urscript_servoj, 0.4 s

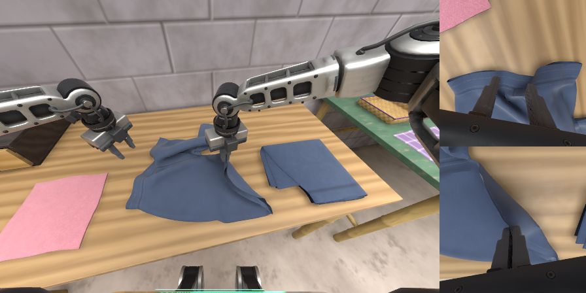R joints 100 14 -113 95 -81 68 -124, 417 -17 920, 0 0 -100, 37 -93 0, 2. L joints 86 65 -95 105 -98 79 -72, 440 318 928, 8 2 -100, 92 -39 7, 39. Torso joints 433. Base. Head 0 48. Camera 119 0 1305, 67 0 -74, 0 -100 0
servoj([1.7480, 0.2452, -1.9781, 1.6621, -1.4213, 1.1935, -2.1634]) # right
rq_move(250) # right
servoj([1.5011, 1.1373, -1.6541, 1.8389, -1.7098, 1.3870, -1.2560]) # left
rq_move(166) # left
set_torso([0.433])
set_base([0.000, 0.000, 0.0000])
set_head([0.0011, 0.8389])

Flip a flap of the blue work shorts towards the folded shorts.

servoj([1.6828, 0.3250, -1.9703, 1.5477, -1.3911, 1.1796, -2.3750]) # right
rq_move(253) # right
